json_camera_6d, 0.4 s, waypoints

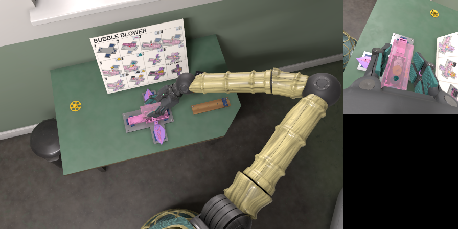R -86 -28 1360, -63 41 66, -24 -91 34, 53. Base. Camera 2141, 0 -35 -94
{"arm": {"position": [-0.086, -0.028, 1.360], "rotation": [-0.741, -0.061, -0.669, -0.236, -0.909, 0.345], "gripper": 0.053}, "base": [0.000, 0.000, 0.000]}

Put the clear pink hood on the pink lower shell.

{"arm": {"position": [-0.078, -0.031, 1.375], "rotation": [-0.725, -0.059, -0.686, -0.247, -0.908, 0.339], "gripper": 0.047}, "base": [0.000, 0.000, -0.001]}
